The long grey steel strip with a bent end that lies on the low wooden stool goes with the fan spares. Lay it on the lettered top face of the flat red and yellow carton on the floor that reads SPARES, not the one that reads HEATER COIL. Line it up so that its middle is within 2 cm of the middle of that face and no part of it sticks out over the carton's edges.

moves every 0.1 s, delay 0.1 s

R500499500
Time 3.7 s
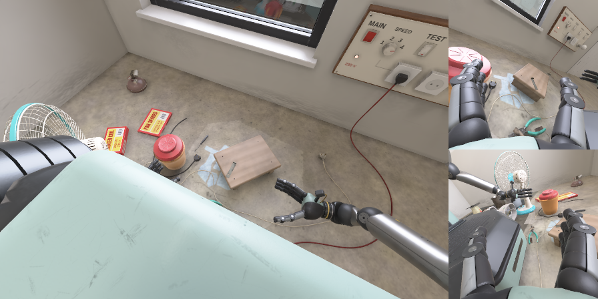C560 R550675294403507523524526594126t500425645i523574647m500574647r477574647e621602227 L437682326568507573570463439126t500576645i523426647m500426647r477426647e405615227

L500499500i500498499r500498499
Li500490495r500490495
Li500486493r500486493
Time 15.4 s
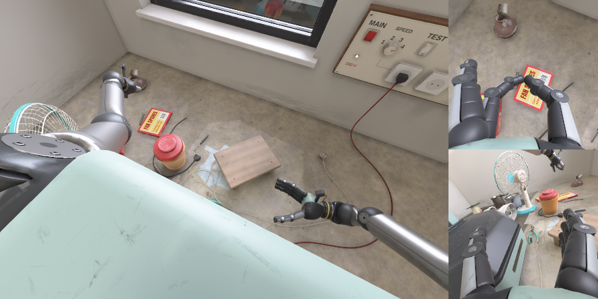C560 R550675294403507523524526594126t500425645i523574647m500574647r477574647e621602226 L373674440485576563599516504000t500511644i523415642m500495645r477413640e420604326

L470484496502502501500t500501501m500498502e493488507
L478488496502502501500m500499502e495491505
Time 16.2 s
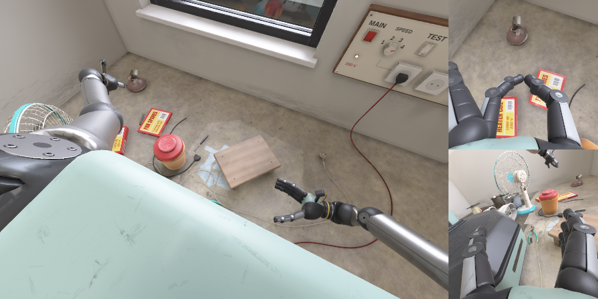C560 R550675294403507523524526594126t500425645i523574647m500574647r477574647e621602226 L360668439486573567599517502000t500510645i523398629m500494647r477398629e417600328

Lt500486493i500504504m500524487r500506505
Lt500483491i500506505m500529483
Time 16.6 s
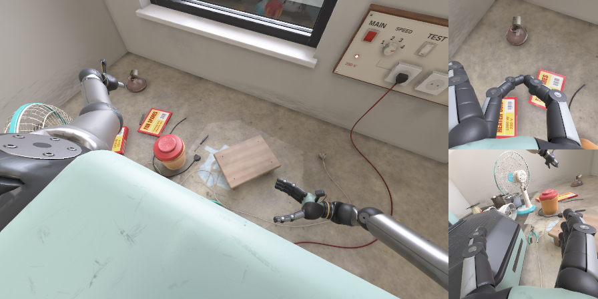C560 R550675294403507523524526594126t500425645i523574647m500574647r477574647e621602226 L360668439486573567599517502000t500508644i523403634m500497646r477403633e417600328

Lt500501499i500507505m500502499r500507505
Li500502502r500507505
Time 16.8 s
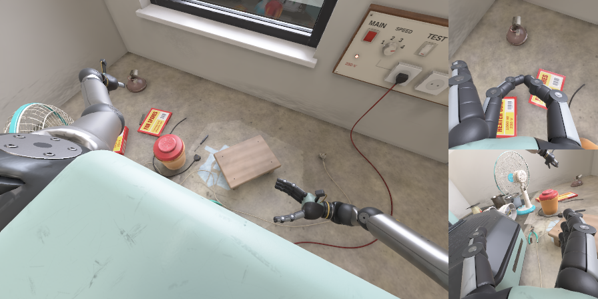C560 R550675294403507523524526594126t500425645i523574647m500574647r477574647e621602226 L360668439486573567599517502000t500510644i523409638m500496646r477407637e418601328

Li500498498r500502501
Li500496497r500501500
Li500496497r500499499
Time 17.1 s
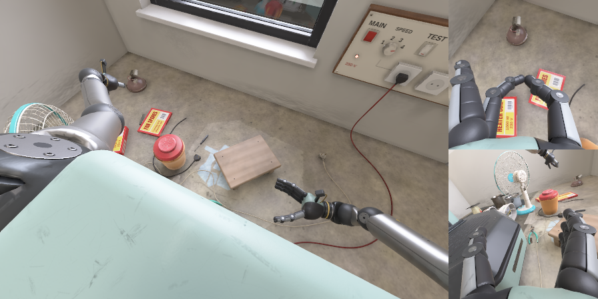C560 R550675294403507523524526594126t500425645i523574647m500574647r477574647e621602226 L360668439486573567599517502000t500511644i523409639m500496646r477410639e418601328

L500500500i500495496r500501500
Re502502498 L500502500r500499500e500503501
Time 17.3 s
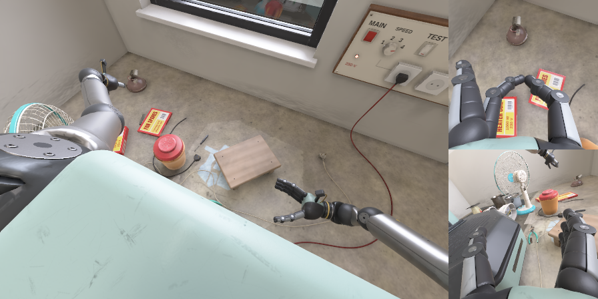C560 R550675294403507523524526594126t500425645i523574647m500574647r477574647e621602226 L360668439486573567599517502000t500511644i523409638m500496646r477410639e417600328

L500504499i500496497e501508500
Re504505496 L501506499e501509500
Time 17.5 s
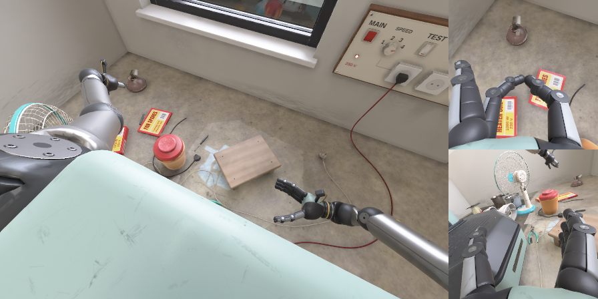C560 R550675294403507523524526594126t500425645i523574647m500574647r477574647e621603226 L360669439486573567599517502000t500511644i523409638m500496646r477409638e418602328

R501498500e504505496 L500507499r500499499e500508500
Re505506495 L500509499r500497498e500510500
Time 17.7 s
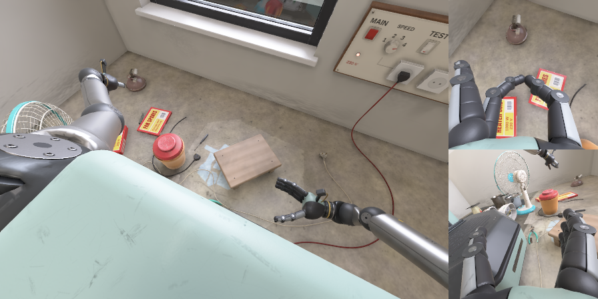C561 R551673291403508523524526594126t500425645i523574647m500574647r477574647e624602222 L361669435486573567598517502000t500511644i523407637m500496646r477409638e419602325

Re505506495 L500510500r500497498e500512500
Re505507494 L500511500r500499499e500513500
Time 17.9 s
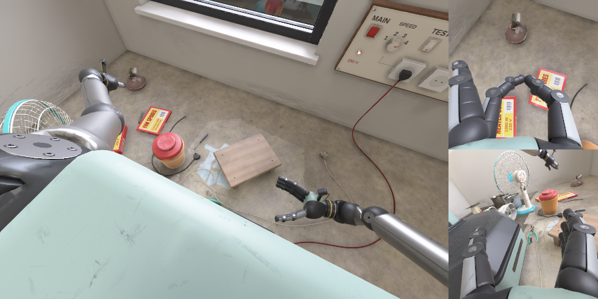C561 R551671291403508523524526594126t500425645i523574647m500574647r477574647e625602221 L361670435486573567599517502000t500511644i523406636m500496646r477407637e419603325

R500498499e505508493 L501513499r500498498e500514500
Re506509493 L500514499r500498498e500516500
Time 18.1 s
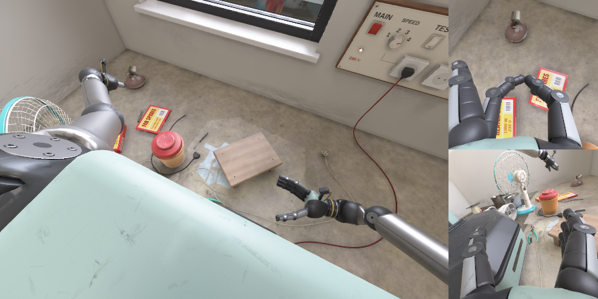C561 R552667293403508523525525594126t500425645i523574647m500574647r477574647e627598221 L362668437486573567599517502000t500511644i523406636m500496646r477406637e420600327

Re506510493 L500516500r500501500e500517500
Re506511493 L500516500r500504502e500518501
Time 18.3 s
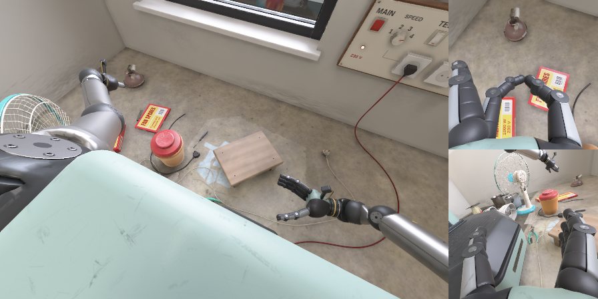C561 R551663291403508524525526593126t500425645i523574647m500574647r477574647e627596217 L363667437487573567599517501000t500511644i523406636m500496646r477405636e420600326

Re506511493 L500517499e500519500
Re505512493 L500518499m500503499e500520500
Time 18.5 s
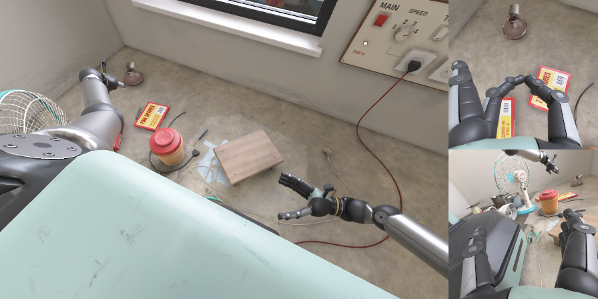C560 R553658294403508524525526593126t500425645i523574647m500574647r477574647e630593218 L364667440487573567599517501000t500511644i523406636m500496646r477408637e421599329

Re505512493 L501519500e500519500
Re505512493 L501520500t500498500e499519501
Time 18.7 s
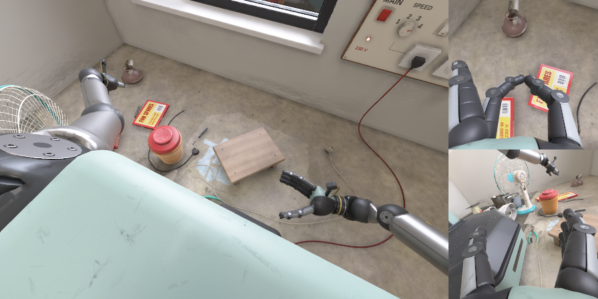C560 R552654295403508523524526594126t500425645i523574647m500574647r477574647e632592219 L362668438486573567598517503000t500511644i523406636m500496646r477409638e420600328

Re505512493 L500520499e498519500
Re504512493 L500520499e498518500
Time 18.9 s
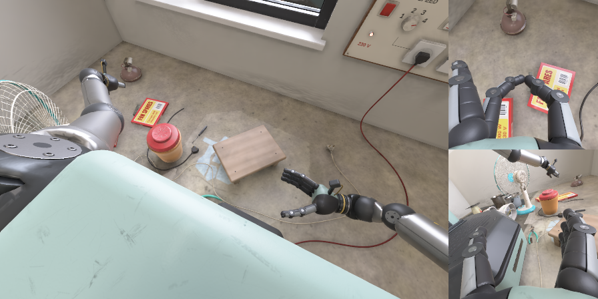C561 R550651293403508523524526594126t500425645i523574647m500574647r477574647e631593214 L360671437486573567599517502000t500511644i523406636m500496646r477410638e418603327

Re504512494 L500521500m500504498e497517501
Re504512494 L500520500e498518501
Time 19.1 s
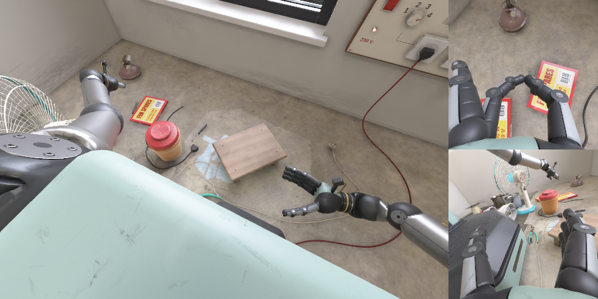C560 R554644298403508523524526594126t500425645i523574647m500574647r477574647e636588218 L364668442486573567598517502000t500511644i523406636m500496646r477410638e422600332

Re504512494 L500519499e500519501
Re504512494 L500518499e501519500
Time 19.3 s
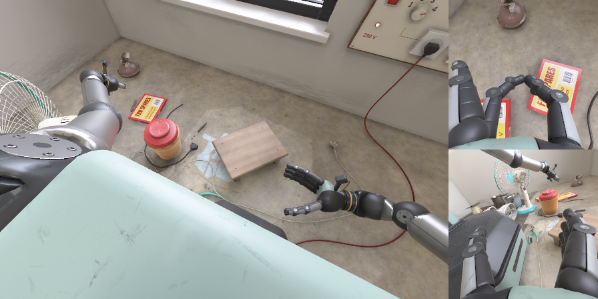C560 R549642296403508521523525594126t500425645i523574647m500574647r477574647e632588216 L356670437485573566598517504000t500511644i523406636m500496646r477410638e415601328

Re503512494 L501518500e500520500
Re503513494 L501519500e499520500
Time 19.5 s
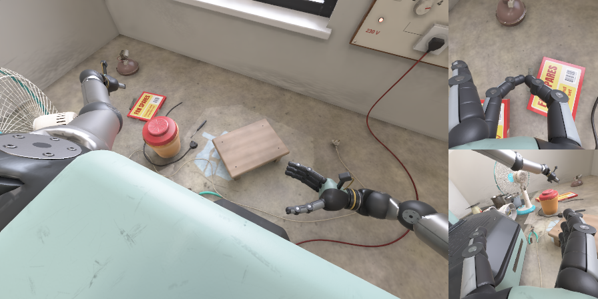C561 R556637296403508523524526594126t500425645i523574647m500574647r477574647e640587213 L366671439486573567598517502000t500511644i523406636m500496646r477410638e423602330

Re503513494 L500519500e499519500
Re503513494 L500518500e500520500
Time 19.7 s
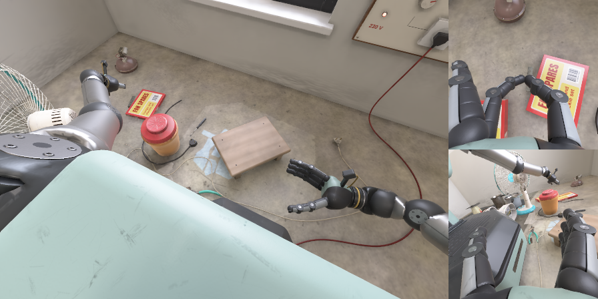C561 R551633292403508522524526594126t500425645i523574647m500574647r477574647e635584208 L360670434485573567598517503000t500511644i523406636m500496646r477410638e417600325

Re503513494 L500518500e501521500
R501499499e503513495 L500518499e501522500
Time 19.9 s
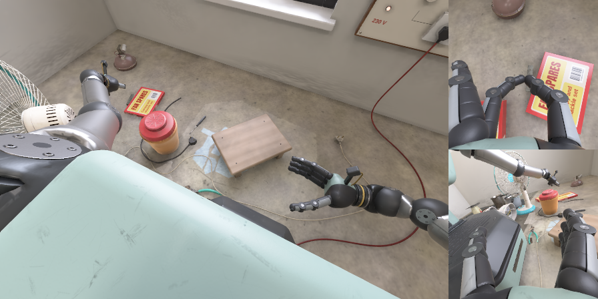C560 R552627295403508523524526594126t500425645i523574647m500574647r477574647e637582209 L362669439486573567598517502000t500511644i523406636m500496646r477410638e419601329

Re502513495 L500517499e502522500
Re502513495 L500516499e502522500
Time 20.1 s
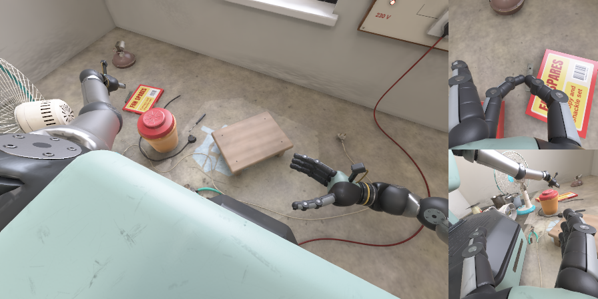C560 R550623295403508523524525594126t500425645i523574647m500574647r477574647e635579207 L361668439486573567599517502000t500511644i523406636m500496646r477410638e417599329

R500500500e502514496 L500515500e502522500
Re502512497 L500513500e501519500
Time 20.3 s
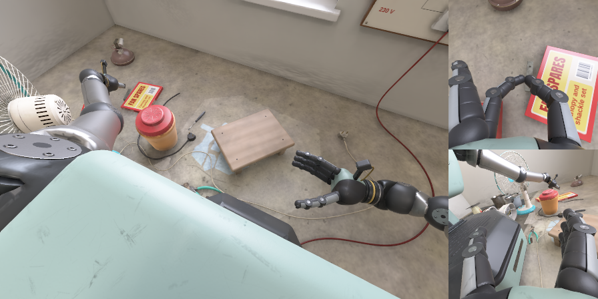C560 R552619293403508522523526594126t500425645i523574647m500574647r477574647e639578206 L361669435485573566598517503000t500511644i523406636m500496646r477410638e419601326

Re501509497 L500511500e500514500
Re501508498 L500510500e499511500
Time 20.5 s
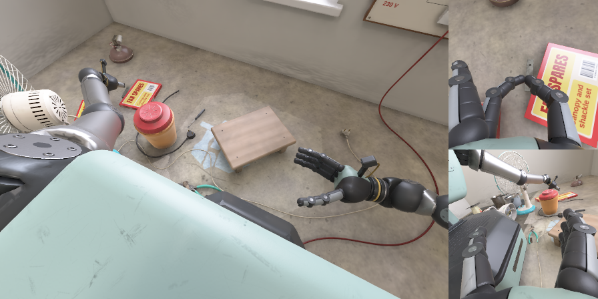C561 R554616293403508522524525594126t500425645i523574647m500574647r477574647e640579203 L363670435485573567598517503000t500511644i523406636m500496646r477410638e422603326

R500501499e501508498 L500509500e499510500
Re501506499 L500508499e500508500
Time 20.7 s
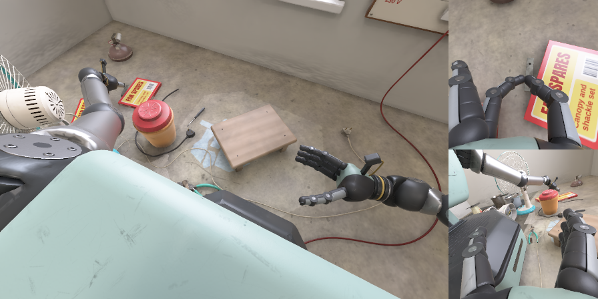C560 R552612296403508524525525594126t500425645i523574647m500574647r477574647e638575205 L363667440486573567599517502000t500511644i523406636m500496646r477410638e420600330

Re500505499 L500506499e500507500
L501504500e500505500
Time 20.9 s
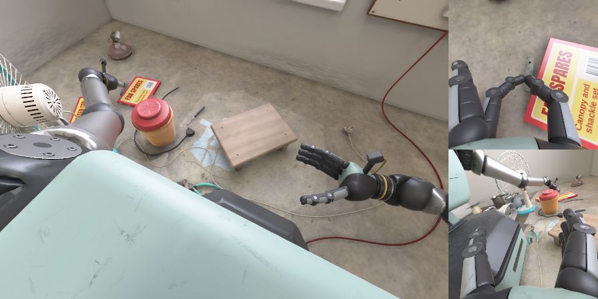C560 R552610295403508523525525593126t500425645i523574647m500574647r477574647e638574204 L363668440486573567599517502000t500511644i523406636m500496646r477410638e420601330

L500503500e500504500
L500501500
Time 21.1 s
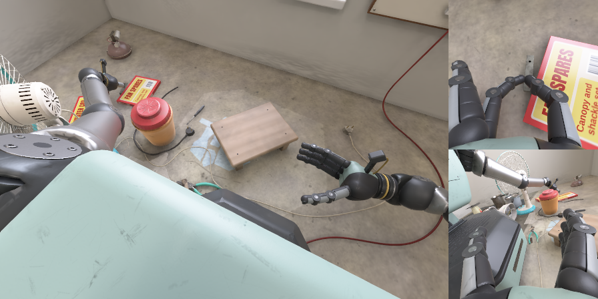C560 R549606295403508524525526593126t500425645i523574647m500574647r477574647e635571204 L360665440486573567599517501000t500511644i523406636m500496646r477410638e417598330

hold
hold
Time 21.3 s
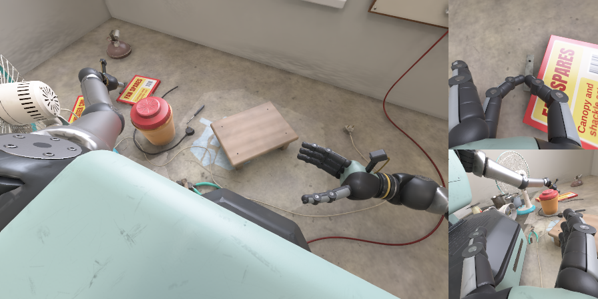C560 R549605295403508524525526593126t500425645i523574647m500574647r477574647e635571203 L360665440486573567599517501000t500511644i523406636m500496646r477410638e417598330

hold
L497504500499501500500t500498499i500498498m500503499
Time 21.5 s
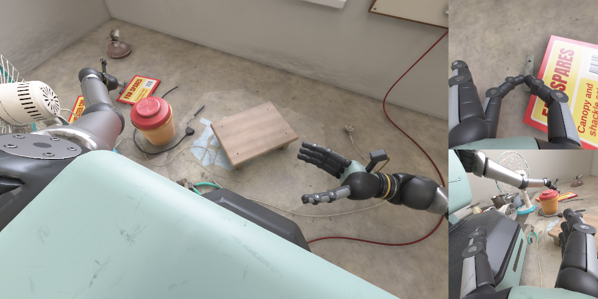C560 R549605295403508524525525593126t500425645i523574647m500574647r477574647e635571203 L360665440486573567599517501000t500511644i523406636m500496646r477410638e417598330

L495508499499502500500t500500499i500496497m500499499r500497499
L496507499500502501500t500506500m500491500r500492495
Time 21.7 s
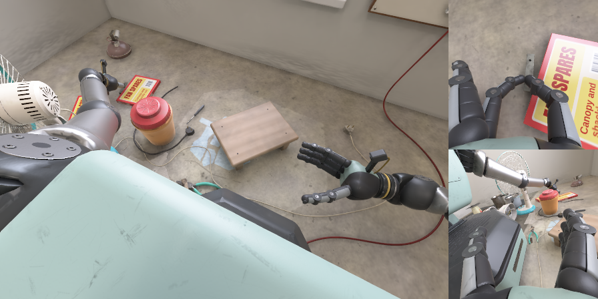C560 R549605295403508524525525593126t500425645i523574647m500574647r477574647e635571204 L359667440487574566599517500000t500511644i523406637m500496646r477408637e413594331

L500507499t500510501m500486501r500489492
L502503500500500500500t500509501i500496496m500487501
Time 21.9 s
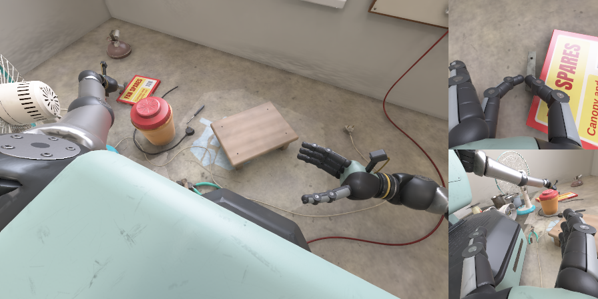C560 R549605295403508524525525593126t500425645i523574647m500574647r477574647e635571204 L358668440487574566598518499003t500513644i523404635m500492646r477404635e412593331

L505500500i500496496
L508498500
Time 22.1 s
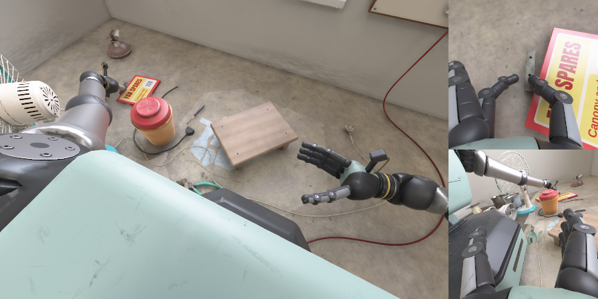C560 R549605295403508524525525593126t500425645i523574647m500574647r477574647e635571204 L359669440487574566598518499018t500519645i523403634m500483647r477399630e411592331

L512500499i500498498m500499500
L512499499t500501500i500497498
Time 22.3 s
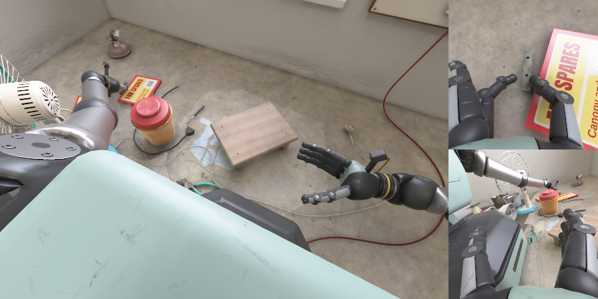C560 R549606295403508524525526593126t500425645i523574647m500574647r477574647e635571204 L362669440487574566598518499021t500520645i523404635m500481647r477398630e416596330

L512499499m500501500
L511499500
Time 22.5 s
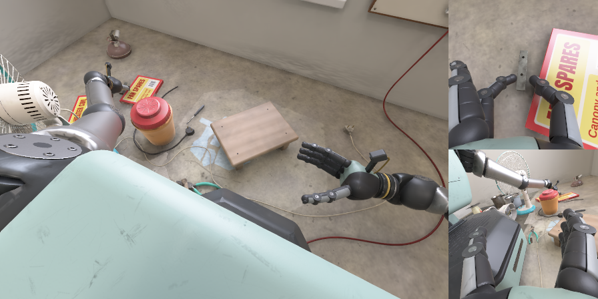C560 R549606295403508524525525593126t500425645i523574647m500574647r477574647e635571204 L364669440487574566598518499020t500519645i523403634m500481647r477398630e419599329

L510499499i500496497
Li500496496
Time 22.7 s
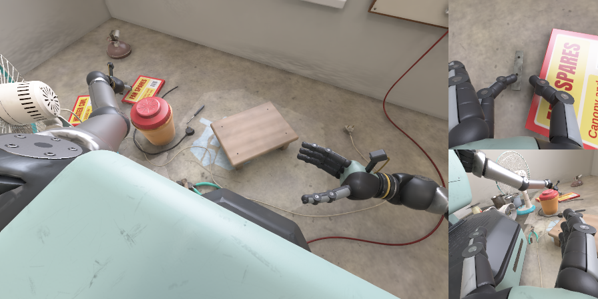C560 R549605295403508524525525593126t500425645i523574647m500574647r477574647e635571204 L366669440487574566598518499020t500519645i523402634m500482647r477398630e420600329

L500499500i500496496
L494499501
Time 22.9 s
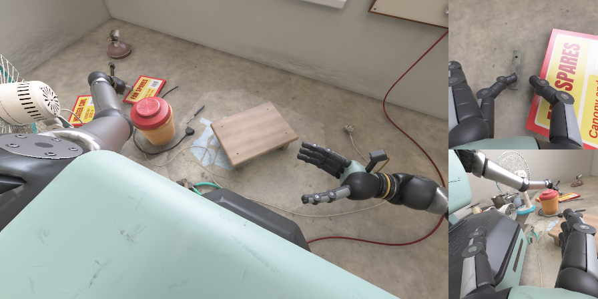C560 R549605295403508524525525593126t500425645i523574647m500574647r477574647e635571204 L367669440487574566598518499020t500520645i523400631m500482647r477398630e421601329

L490498500
L488497500
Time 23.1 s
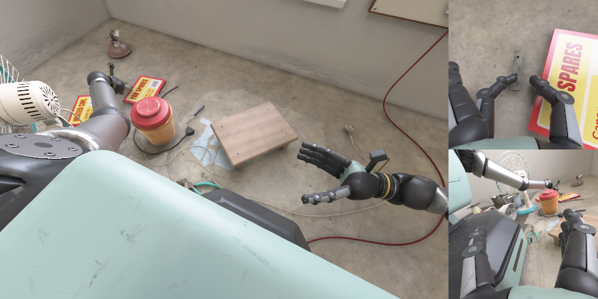C560 R549605295403508524525525593126t500425645i523574647m500574647r477574647e635571204 L364669440487574566598518499020t500520645i523398630m500482647r477398630e419599329

L491498500
L495498500i500499500
